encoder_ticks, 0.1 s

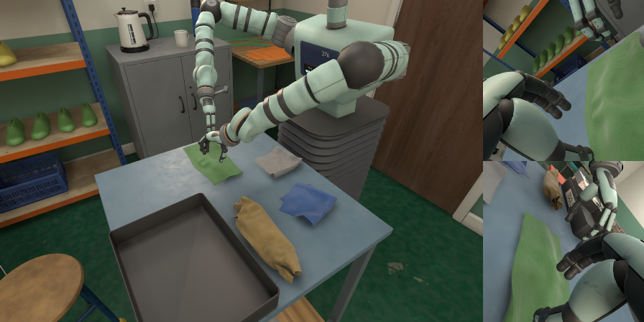R joints 109 63 -120 110 -28 3 120, 505 -102 74, 10 18 -98, 41 89 21, 46, tips 13 10 104, 18 68 105, 4 68 105. L joints 110 49 -119 91 -4 11 100, 572 49 78, 10 -19 -98, -41 89 -21, 46, tips 13 -10 105, 18 -68 106, 3 -69 105. Torso joints 201. Base. Camera 854 686 576, -41 -68 -60, -85 52 -1
3287,2767,678,3303,1735,2078,3410,46,13,10,104,18,68,105,4,68,105,3295,2605,691,3085,2005,2174,3185,46,13,-10,105,18,-68,106,3,-69,105,201,0,0,2048

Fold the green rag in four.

3284,2712,698,3245,1704,2179,3365,46,13,10,104,18,69,105,4,68,105,3304,2533,676,2997,1968,2282,3151,46,13,-10,105,18,-68,106,3,-69,105,201,0,0,2048
